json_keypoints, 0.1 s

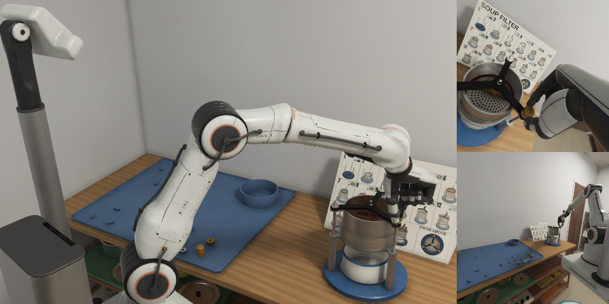R 697 -263 276, 0 0 -100, 100 1 0, 10, tips 16 43 177, 26 85 178, 9 64 99, -14 59 89, -31 58 80. Base. Camera -442 -795 1036, 63 65 -42, 71 -71 -4
{"arm": {"points": [696.1, -263.6, 396.5, 681.7, -263.5, 276.4, 711.4, -263.2, 276.5], "thumb": [16.1, 43.4, 176.5], "index": [26.4, 85.0, 178.2], "middle": [8.9, 63.9, 98.5], "ring": [-13.9, 58.8, 88.5], "little": [-30.8, 57.6, 80.2]}, "base": [0.0, 0.0, 0.000]}

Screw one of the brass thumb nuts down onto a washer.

{"arm": {"points": [696.0, -263.3, 396.9, 686.5, -263.1, 276.8, 706.5, -263.0, 276.9], "thumb": [23.6, 49.5, 174.6], "index": [23.3, 78.4, 175.7], "middle": [8.9, 63.8, 98.1], "ring": [-14.0, 58.7, 88.0], "little": [-30.2, 57.7, 79.8]}, "base": [0.0, -0.1, 0.000]}
